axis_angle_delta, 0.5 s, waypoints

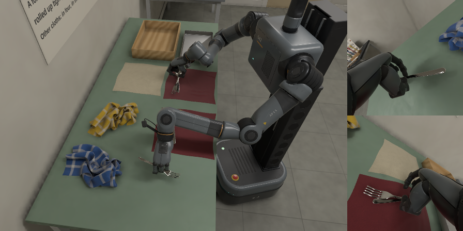R 466 -246 58, 0 0 -100, 73 -68 0, 8, tips 17 29 108, 25 63 109, 6 44 75, -13 40 66. L 661 306 45, 1 0 -100, -30 -95 0, 0, tips 17 -37 107, 24 -52 108, 6 -45 66, -13 -42 59. Base. Camera 729 864 963, -15 -66 -73, -98 21 1

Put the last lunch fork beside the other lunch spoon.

right gripper: 0.8; thumb: 0.0 -0.1 0.0; index: 0.0 0.0 0.0; middle: 0.0 0.0 0.0; ring: 0.0 0.0 0.0
left position: -3.1 -7.1 2.4; rotation: 0.01 0.01 -1.00 24.3; gripper: 0.0; thumb: 0.1 -0.3 -0.1; index: 0.0 0.2 -0.2; middle: 0.0 0.0 0.0; ring: 0.0 0.0 -0.1
base: 0.0 0.0 0.0
